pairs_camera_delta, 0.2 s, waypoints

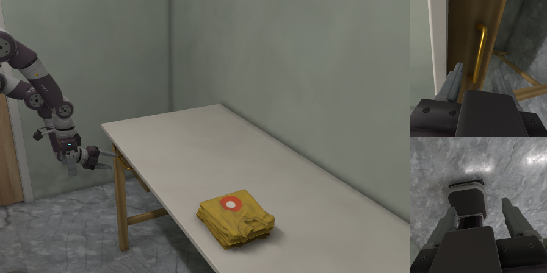R -476 106 1504, -3 91 42, 49 38 -78, 80. L -430 112 1958, 80 18 57, -36 91 22, 54. Base. Camera 1648, 3 -91 -42

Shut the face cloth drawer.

R: position x=+0 y=+0 z=+0 rotation rx=+0.0 ry=+0.0 rz=-0.1 | L: position x=-49 y=-21 z=-27 rotation rx=-2.5 ry=-2.5 rz=+4.1 grip=+14 | base forward=-1 left=+0 turn_left=+0.0
